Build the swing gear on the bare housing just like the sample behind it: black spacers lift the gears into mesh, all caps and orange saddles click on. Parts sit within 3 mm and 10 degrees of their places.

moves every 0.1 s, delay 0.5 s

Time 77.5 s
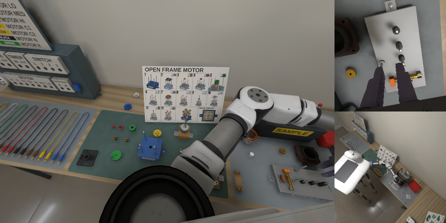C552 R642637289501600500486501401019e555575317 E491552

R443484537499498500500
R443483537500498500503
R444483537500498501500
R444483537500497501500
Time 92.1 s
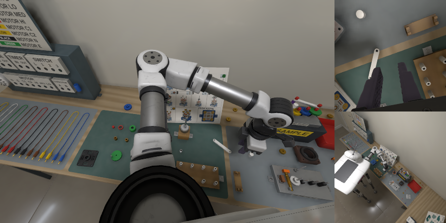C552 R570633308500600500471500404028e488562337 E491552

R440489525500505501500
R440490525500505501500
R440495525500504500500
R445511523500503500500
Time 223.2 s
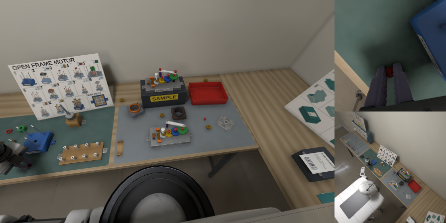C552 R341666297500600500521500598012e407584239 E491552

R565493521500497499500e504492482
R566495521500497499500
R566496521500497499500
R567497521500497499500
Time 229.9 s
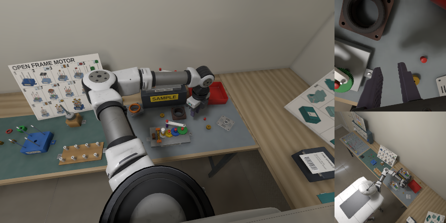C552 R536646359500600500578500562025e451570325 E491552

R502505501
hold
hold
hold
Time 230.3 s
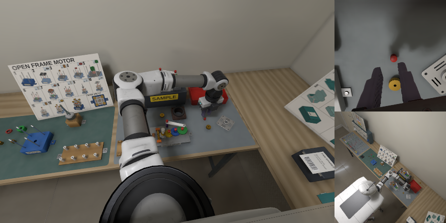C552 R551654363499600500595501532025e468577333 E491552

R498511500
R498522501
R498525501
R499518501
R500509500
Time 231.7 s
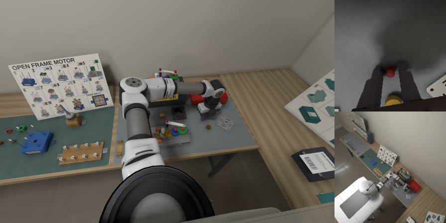C552 R552665364500600500595500531025e470583334 E491552

hold
R492492495500501500500
R484484489500502500500
R473474483500504500500
R467469479499505500500
R461465475499507500500
R458465473499507500500
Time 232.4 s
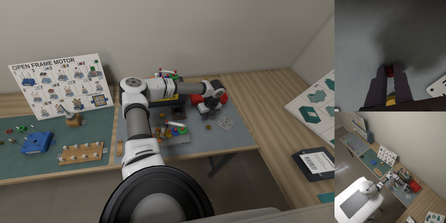C552 R552665364500600500595500531012e470583334 E491552

R458467473500507501500
R460472474500507501500
R467480478499505501500
R476487485499503500500
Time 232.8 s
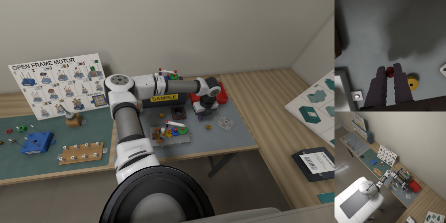C552 R543656358500600501596499527012e459577330 E491552

R486494491499502500500
R492497495
hold
hold
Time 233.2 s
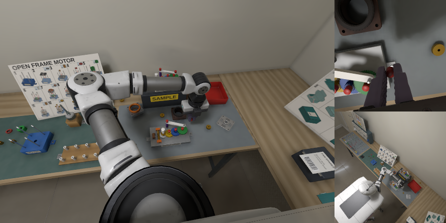C552 R527643347500600501598500517012e442568319 E491552

hold
R500508501
R500516501
R501517501
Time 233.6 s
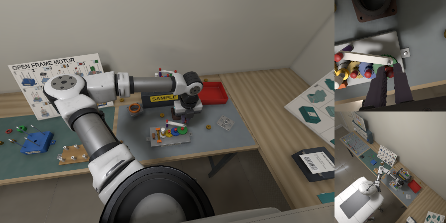C552 R520639343500600500599500514012e435565313 E491552

R500511501
R500507501
R500507500
R500506499
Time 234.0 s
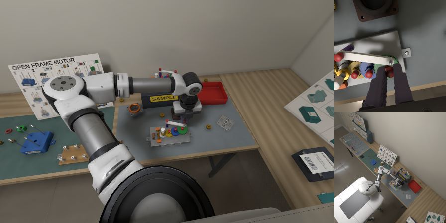C552 R519641343500600500599500514012e435565313 E491552

R499504499
R499503499
R499504498
R499506498
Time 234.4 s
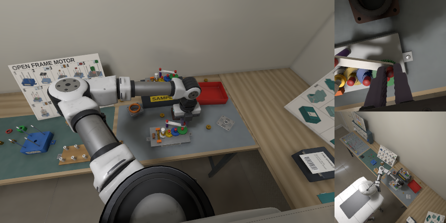C552 R519646343500600500599500514012e436568314 E491552

R499508498
hold
hold
R499503498
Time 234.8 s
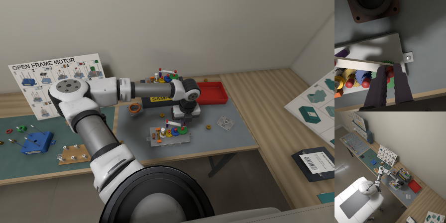C552 R519647343500600500599500514012e436569314 E491552

R499500499
R500497499
R500495500
hold
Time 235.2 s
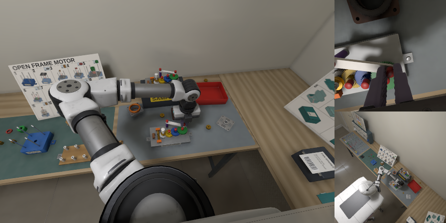C552 R519648343501600501599499514012e436569314 E491552

hold
R500497501500500500510
R500499501500500500506
R500501501
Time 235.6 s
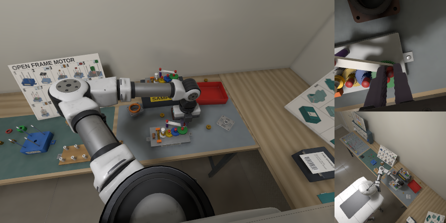C552 R519647343500600500599500514012e436569314 E491552

hold
R500499500
R500487500
R500472500e499488497
R500456499e498481495
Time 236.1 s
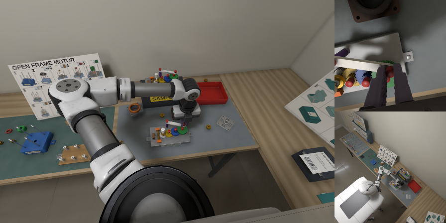C552 R519647343500600500599500514015e436569314 E491552

R500448499500500500535
R500451499
R500462500500500500540
R500476500500500500540
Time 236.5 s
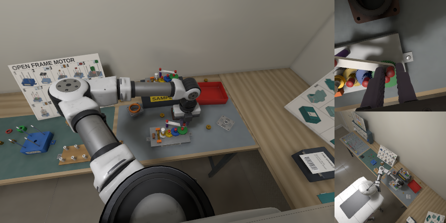C552 R519645343500600500599500514018e436568314 E491552

R500488500500500501536
R500496500
hold
hold
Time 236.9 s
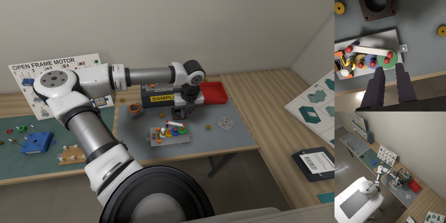C552 R519626343500600500599500514019e435559311 E491552

hold
hold
hold
hold
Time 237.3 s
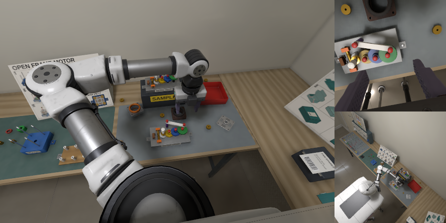C552 R519620343500600500599500514070e435555311 E491552

hold
hold
hold
hold
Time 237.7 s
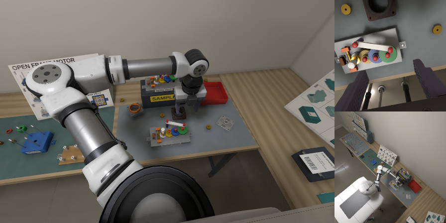C552 R519620343500600500599500514070e435555311 E491552

hold
hold
hold
hold
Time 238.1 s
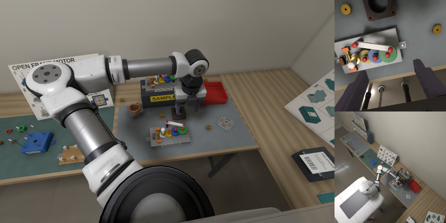C552 R519620343500600500599500514070e435555311 E491552

done
